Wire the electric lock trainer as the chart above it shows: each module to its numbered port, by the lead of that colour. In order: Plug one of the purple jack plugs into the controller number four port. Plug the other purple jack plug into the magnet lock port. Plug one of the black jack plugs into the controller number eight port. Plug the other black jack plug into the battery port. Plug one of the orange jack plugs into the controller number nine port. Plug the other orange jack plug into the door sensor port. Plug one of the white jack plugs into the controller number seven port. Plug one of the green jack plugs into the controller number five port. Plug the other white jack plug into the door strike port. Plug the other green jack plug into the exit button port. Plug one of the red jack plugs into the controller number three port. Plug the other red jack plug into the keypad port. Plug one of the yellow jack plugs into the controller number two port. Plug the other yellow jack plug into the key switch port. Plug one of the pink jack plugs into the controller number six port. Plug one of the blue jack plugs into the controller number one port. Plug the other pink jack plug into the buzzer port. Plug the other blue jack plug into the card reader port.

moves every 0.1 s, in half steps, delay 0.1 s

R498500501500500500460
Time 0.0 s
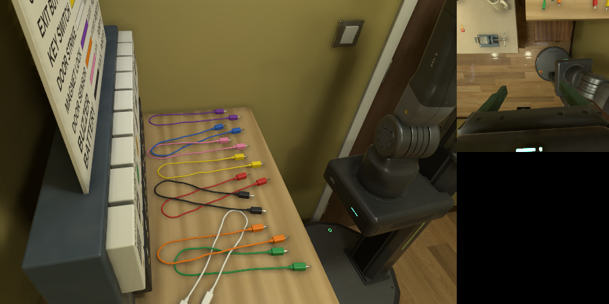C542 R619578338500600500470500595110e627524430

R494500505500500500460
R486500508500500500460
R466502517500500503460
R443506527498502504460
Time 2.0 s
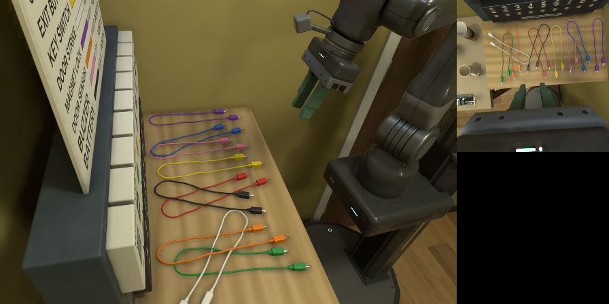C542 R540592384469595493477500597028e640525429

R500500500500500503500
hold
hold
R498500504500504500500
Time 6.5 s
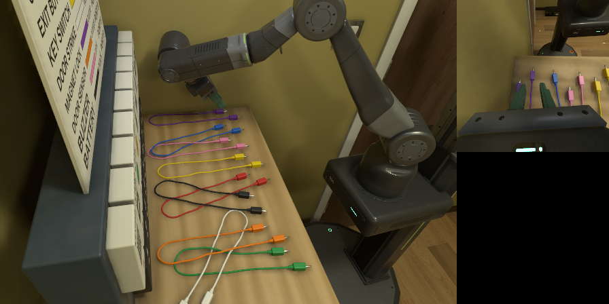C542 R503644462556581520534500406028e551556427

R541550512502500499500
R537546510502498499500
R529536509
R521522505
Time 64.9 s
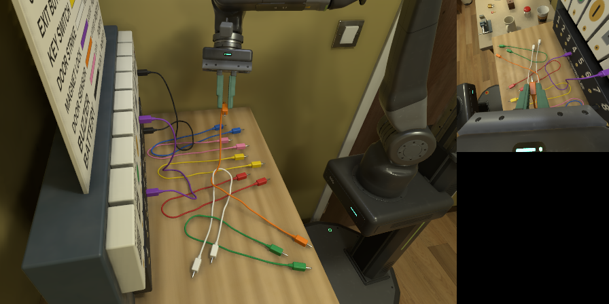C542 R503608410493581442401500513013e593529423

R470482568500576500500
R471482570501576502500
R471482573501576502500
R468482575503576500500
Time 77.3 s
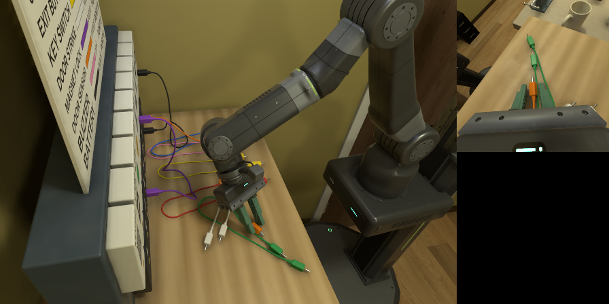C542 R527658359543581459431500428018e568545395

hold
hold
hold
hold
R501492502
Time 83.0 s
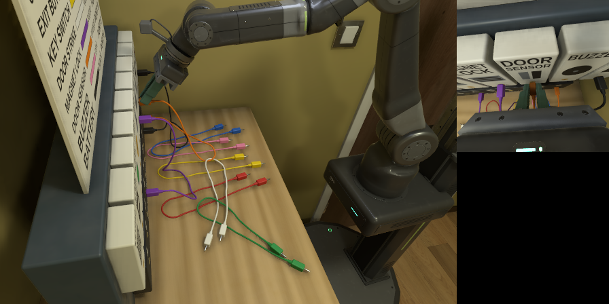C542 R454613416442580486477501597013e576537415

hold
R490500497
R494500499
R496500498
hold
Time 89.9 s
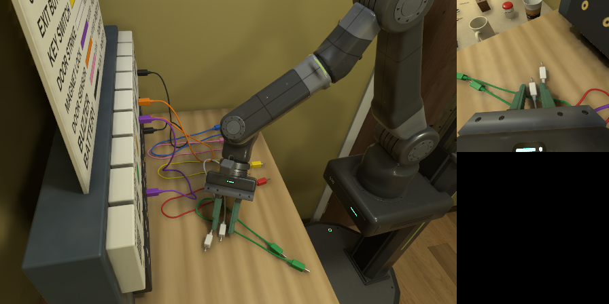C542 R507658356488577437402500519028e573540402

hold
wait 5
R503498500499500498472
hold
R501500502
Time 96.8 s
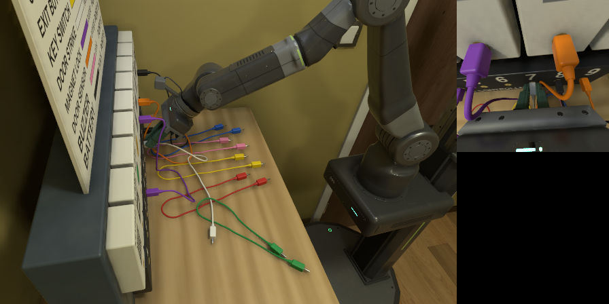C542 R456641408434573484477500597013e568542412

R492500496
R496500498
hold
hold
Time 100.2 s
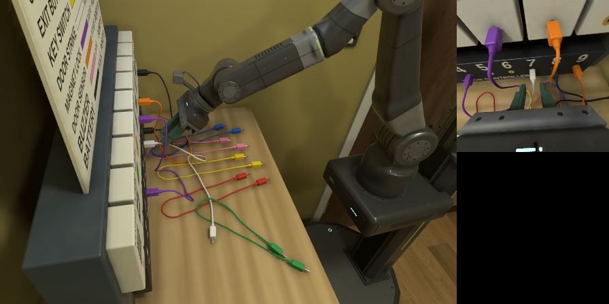C542 R472637412432572484477500597028e582534414

R624488529
R618486521502492499500
R610484509500484497500
R597482487502468496500
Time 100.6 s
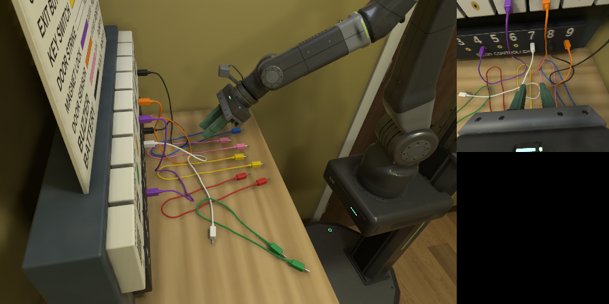C542 R497634416433572481472500596028e603527418

R582482463503450498500
R573482445504436499500
R566482435504428499500
R560482430504424499500
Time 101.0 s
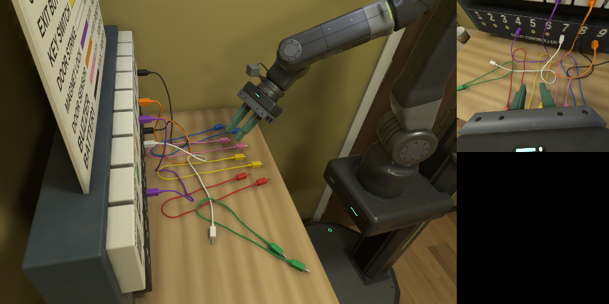C542 R514630406447574457435497576028e614525420

R555482429506424501500
R546482427504422502500
R541482426504422502500
R534484424504422502500
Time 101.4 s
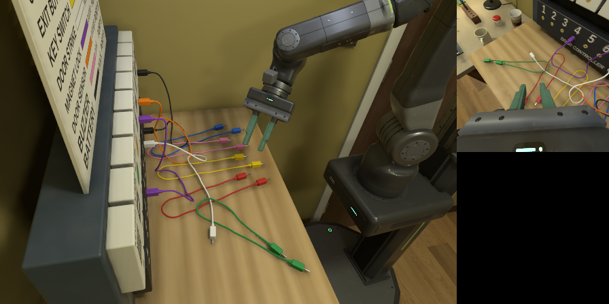C542 R524627390476575438405494529028e612525419

R530484422502420503500
R523482419502422503500
R516482417502422503500
R508482413501424504500
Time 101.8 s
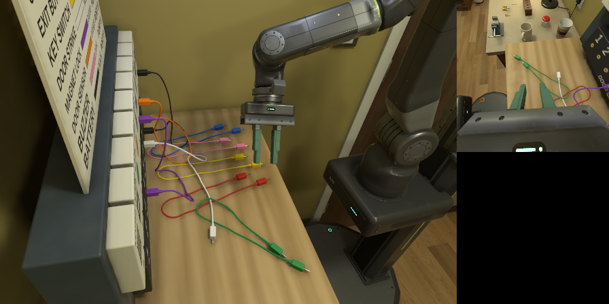C542 R529623373511577437405491472028e601527414

R503490412499428506500
R500520418498434504500
R501554430500444503500
R507588455500468503500
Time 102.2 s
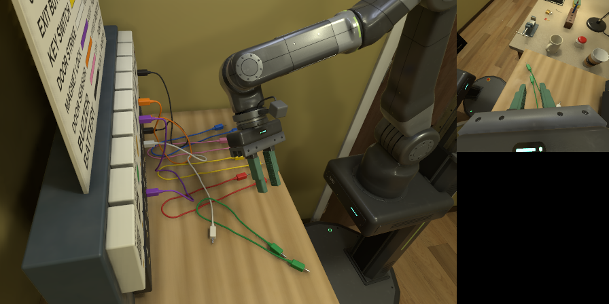C542 R529627356538578450430489430028e586534403

R515606479498488501500
R518592494
R515564494
R511536492
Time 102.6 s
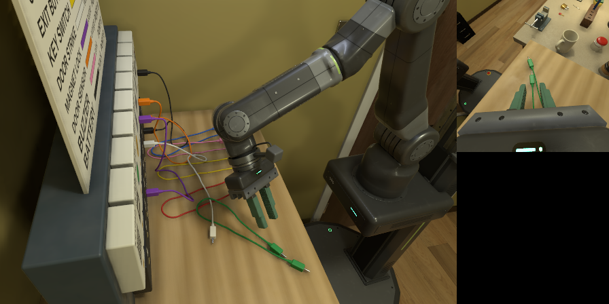C542 R531645353540577451434488426028e578538398

R508520494
hold
R503500500
hold
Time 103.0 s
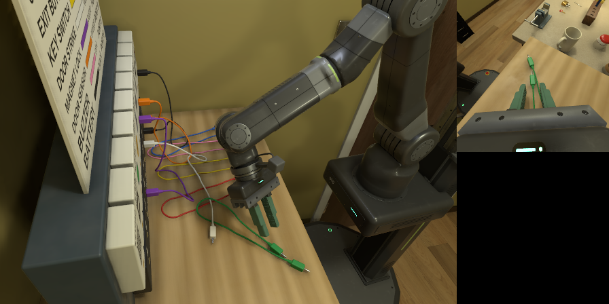C542 R533649351540577451433488426028e576540397

hold
R503504498504500499500
R507510493508502497500
R514522485513502493500
R520530480515500494500
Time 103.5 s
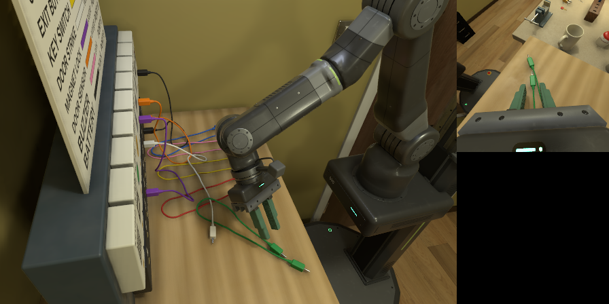C542 R533651350541579454433492426028e576540395

R519532479512500496500
R517526486508500497500
R511516492
R508508497
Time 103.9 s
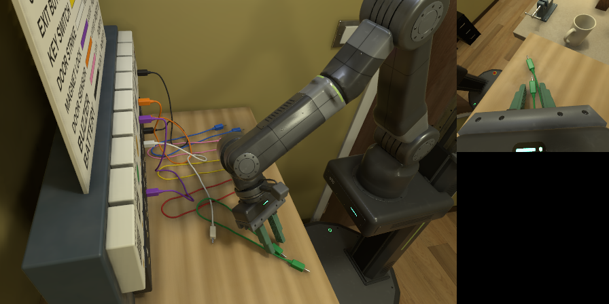C542 R537657346544581460433500426028e574543390

R504502499
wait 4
R502498503
hold
hold
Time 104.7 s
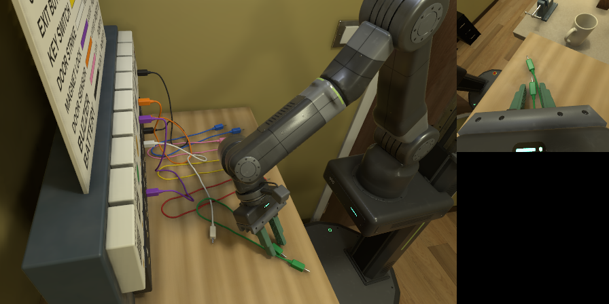C542 R537658346544581460433500426028e574543389

hold
R501498502500500500472
hold
hold
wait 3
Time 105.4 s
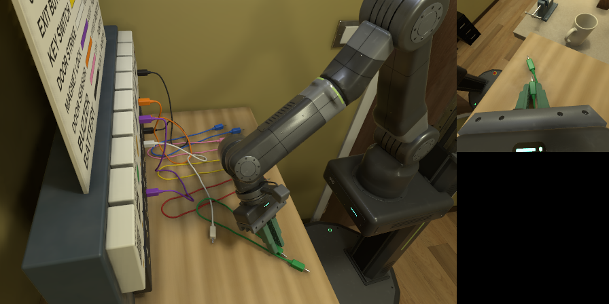C542 R537658346544581460433500426013e574543389

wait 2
R501492502
R501482502
R501458502
R500434500
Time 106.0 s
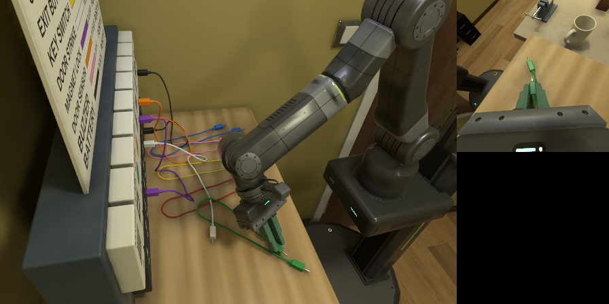C542 R537655346544581460433500426013e575542390

R497404500
R491382501
R483374507500506500500
R474380516499512498500
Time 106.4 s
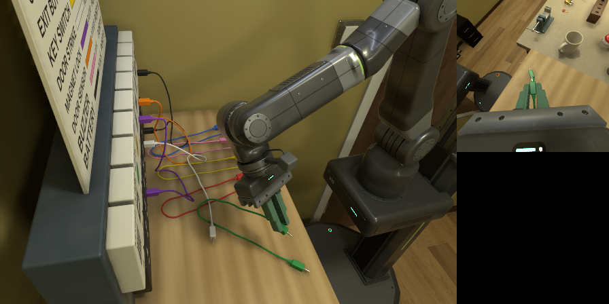C542 R536633346543581460432500426013e584536395

R454398536499526498500
R434424555499542498500
R425454564500556500500
R425480564500566500500
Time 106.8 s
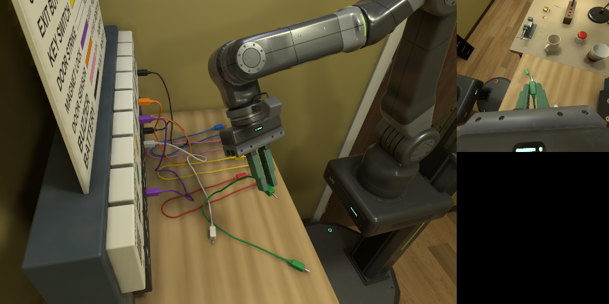C542 R522613357530581449413500450013e590532405

R432498559500572500500
R438508554500576500500
R443516551501578502500
R446522549501578502500
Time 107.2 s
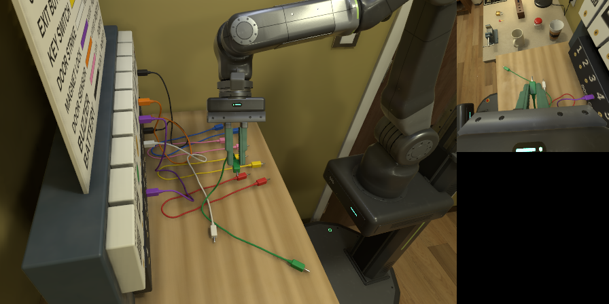C542 R509614367503580440400501496013e593530410

R450528546501578502500
R453532544501578502500
R456536539501580502500
R460540536501578502500
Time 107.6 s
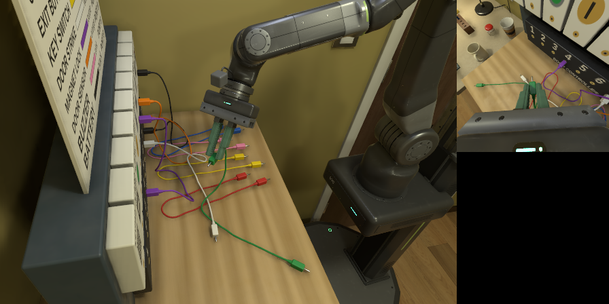C542 R498620377470580449414501551013e597528413

R462542532501572502500
R462540530501568502500
R464536521501560502500
R461532514501550502500
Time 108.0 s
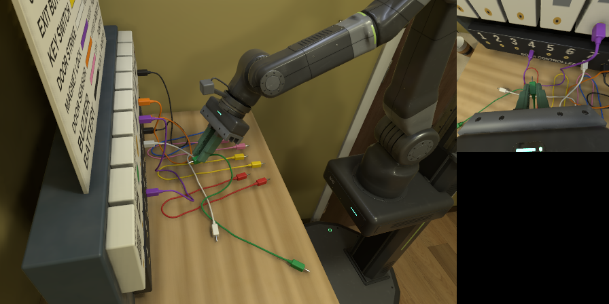C542 R490629384448581471452501588013e597529410

R442530505501538502500
R425528495501528502500
R426532489500516500500
R442536488
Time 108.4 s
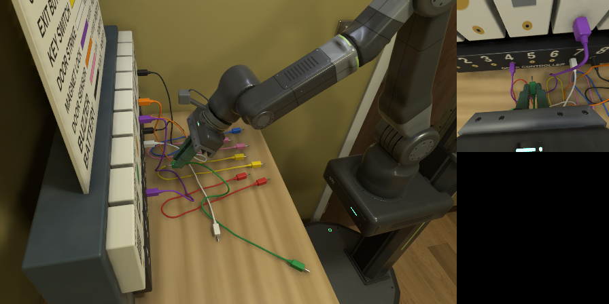C542 R476635385443581486476500597013e586533404

R464528491
R485516496
R497506500
R500502500
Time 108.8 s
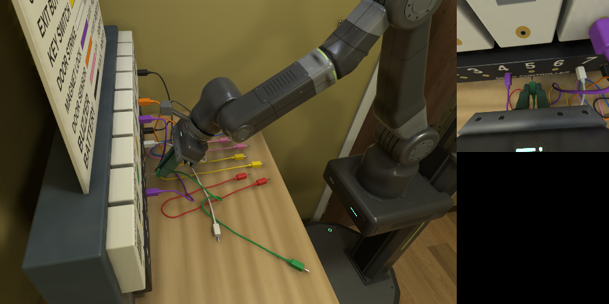C542 R469641383442581486477501597013e576538401

hold
hold
hold
R499498498
R493498497
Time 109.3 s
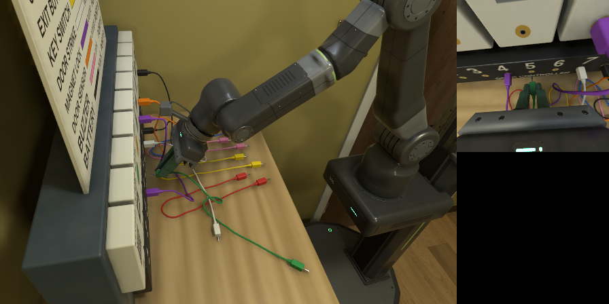C542 R469641383442581486477500597013e576539401

R492498499
R492498499
R493498497
R493498497
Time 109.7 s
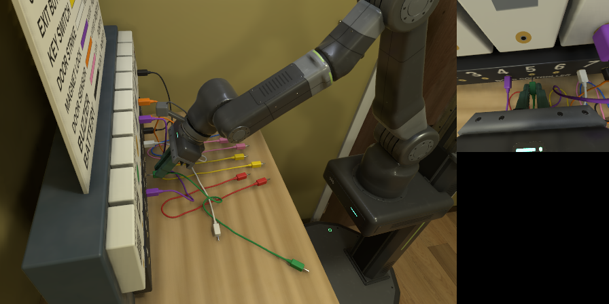C542 R466641382443581486477500597013e575540400

R493498497
R492498499
R490498497
R490498497
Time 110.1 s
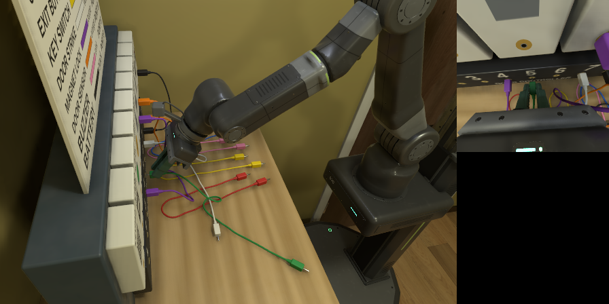C542 R465641382443581486477500597013e573540400

R490500497
R488500497
R485500496500500503500
R485500496
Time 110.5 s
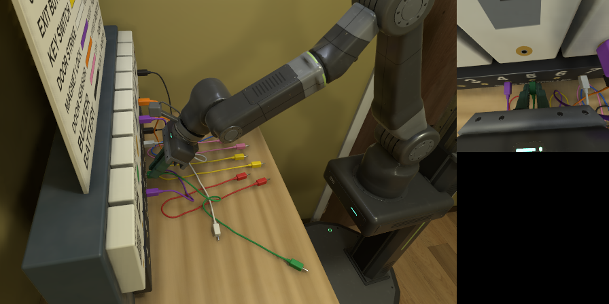C542 R463641382443581486477500597013e572541400

R488500497
hold
R496500498
R499500498
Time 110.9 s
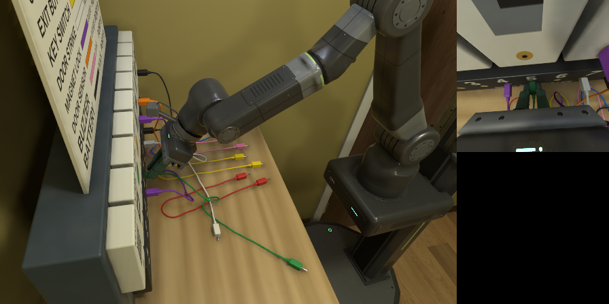C542 R463641382443581487477500597013e572541400

hold
hold
R500498500500500500500
hold
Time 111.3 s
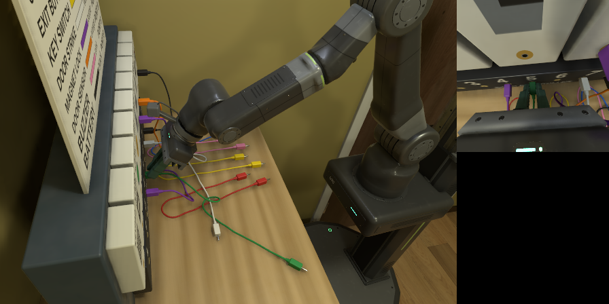C542 R463641382443581487477500597013e572541400

hold
hold
R503498500
hold
hold
hold
R503498500500500500515
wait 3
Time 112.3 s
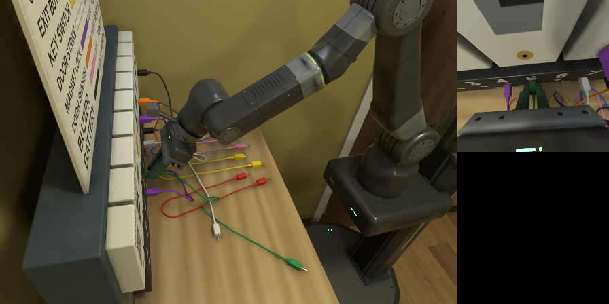C542 R463641382443581487478500597013e572541400

hold
hold
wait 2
R506494501
R514490502
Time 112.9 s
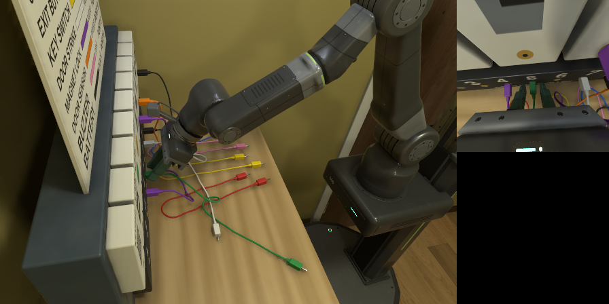C542 R463640382443581487478500597028e573541400

R539482509498498501500
R566478516
R596478524
R615482526500498500500
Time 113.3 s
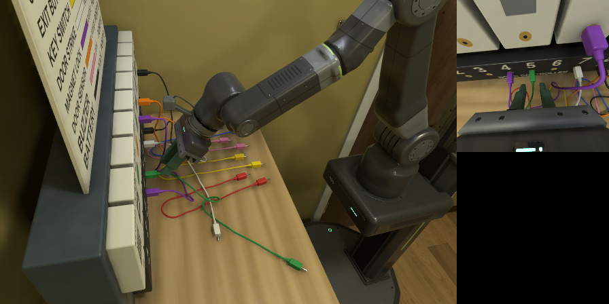C542 R473637384442580486477501597028e579537402

R620478522502488499500
R614472514502478499500
R601466506502468499500
R586462500500460497500
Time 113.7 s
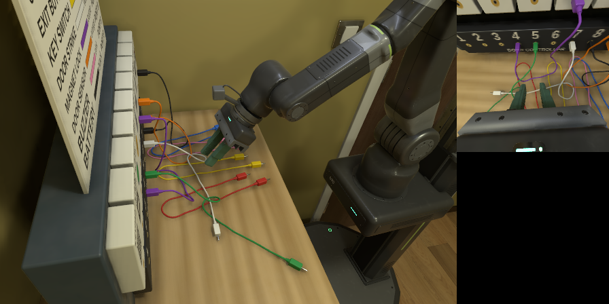C542 R500631388445580478463500593028e605527411

R575462491499450498500
R570464484499442498500
R566470479502434499500
R563478474502428499500
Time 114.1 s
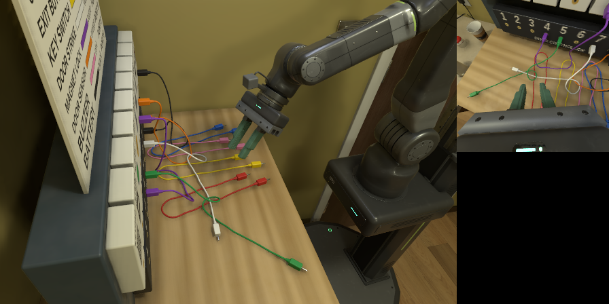C542 R516624386458581459429499571028e617524417

R555490470500422497500
R547502469500418497500
R533522464499418498500
R515538459499420498500
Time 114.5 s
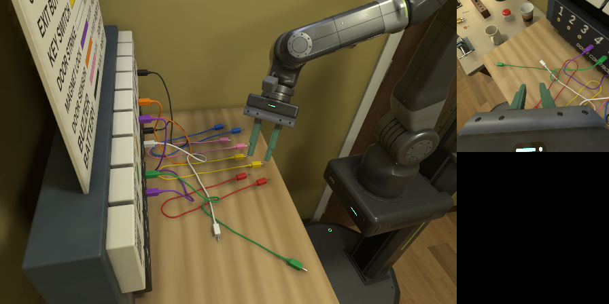C542 R526624379488582443402500520028e611525416

R483556456500430500500
R452568453500444500500
R421566459500466500500
R405558465500484500500
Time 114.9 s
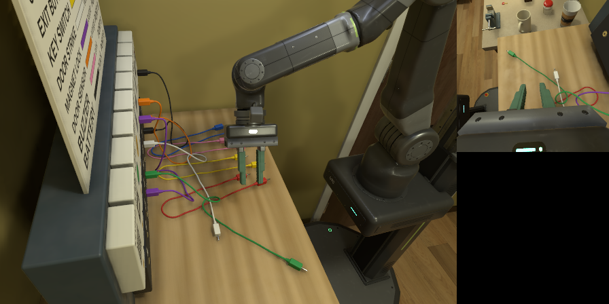C542 R519636371511582443402500481028e591530411

R416550469
R437546471
R466532477
R489518485
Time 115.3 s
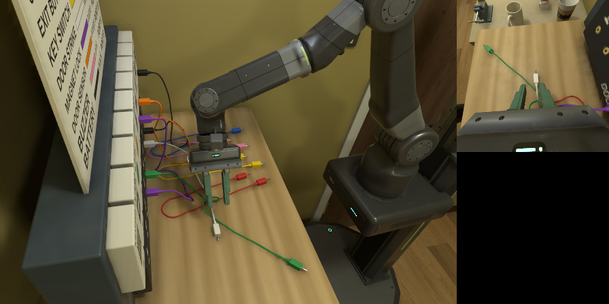C542 R502648364514582444403501477028e569543404

R500506493
hold
hold
hold
R502506496
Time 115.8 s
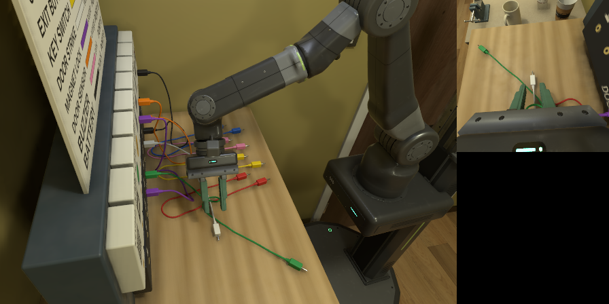C542 R502649363513582444403500477028e568543403

R505514489
R507524483500498500500
R509532479500496500500
R506532478
